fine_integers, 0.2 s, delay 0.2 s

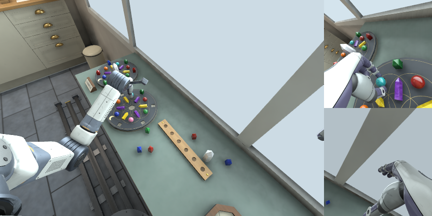R 641 -63 395, 0 0 -100, 100 0 0, 96, tips 15 -12 123, 21 106 124, 4 106 125, -13 107 122, -28 104 102. L 462 562 42, 2 4 -100, -50 -86 -5, 12, tips 15 -27 124, 16 -62 126, 6 -45 63, -10 -42 56, -22 -41 51. Camera 276 11 632, 35 49 -79, 81 -59 -1
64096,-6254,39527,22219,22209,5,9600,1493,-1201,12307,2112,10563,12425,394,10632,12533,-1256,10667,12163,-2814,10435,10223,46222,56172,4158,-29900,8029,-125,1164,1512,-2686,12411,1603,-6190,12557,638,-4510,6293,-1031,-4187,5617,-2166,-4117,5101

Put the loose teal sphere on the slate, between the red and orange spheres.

64103,-6280,39508,22221,22212,3,9600,1492,-1200,12307,2112,10562,12425,393,10631,12533,-1256,10666,12164,-2814,10434,10224,46339,56400,3499,-29880,7971,-153,0,1603,-3778,12143,1734,-5158,12260,636,-4512,6283,-1040,-4133,5627,-2121,-4117,5088
